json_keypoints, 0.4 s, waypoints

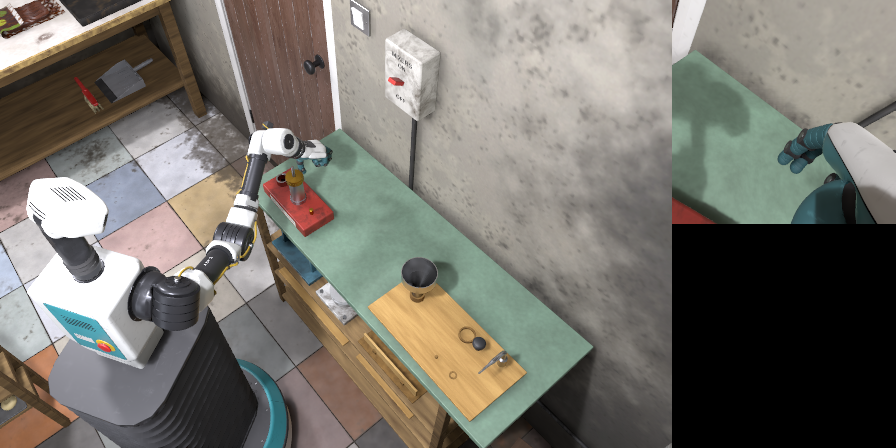R 683 -236 162, 0 0 -100, 83 -56 0, 62, tips 22 15 124, 24 91 125, 7 92 125, -10 40 66, -21 39 59. Base. Camera -395 -786 1496, 54 25 -81, 33 -94 -7
{"arm": {"points": [683.3, -236.2, 281.9, 649.5, -213.4, 161.9, 717.3, -259.0, 161.9], "thumb": [22.3, 14.8, 124.4], "index": [23.7, 91.4, 125.4], "middle": [6.8, 91.6, 125.4], "ring": [-9.8, 40.0, 66.0], "little": [-21.1, 39.5, 59.3]}, "base": [0.0, 0.0, 0.000]}

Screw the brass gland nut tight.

{"arm": {"points": [647.2, -226.2, 279.5, 606.2, -199.3, 159.5, 688.0, -252.9, 159.4], "thumb": [8.3, -2.2, 123.0], "index": [23.7, 91.8, 125.3], "middle": [6.8, 91.8, 125.4], "ring": [-9.8, 40.0, 66.1], "little": [-21.4, 39.3, 58.4]}, "base": [-0.2, 0.0, 0.000]}
